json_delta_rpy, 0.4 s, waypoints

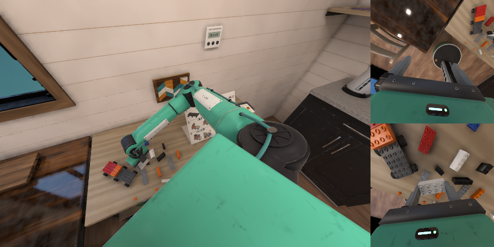R 498 -102 103, 2 -1 -100, 24 -97 2, 63. L 391 374 500, 0 0 -100, 0 -100 0, 110. Base. Head -46 49. Camera 109 -55 797, 46 -48 -75, -72 -70 0

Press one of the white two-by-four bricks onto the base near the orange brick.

{"right": {"position": {"x": 35.7, "y": 96.0, "z": -25.1}, "rotation": {"roll": -0.4, "pitch": -0.2, "yaw": 7.5}, "grip": 0.45}, "left": {"position": {"x": 0.0, "y": 0.5, "z": -0.1}, "rotation": {"roll": 0.0, "pitch": -0.1, "yaw": 0.0}}, "base": {"forward": 0.1, "left": 0.0, "turn_left": 0.0}}
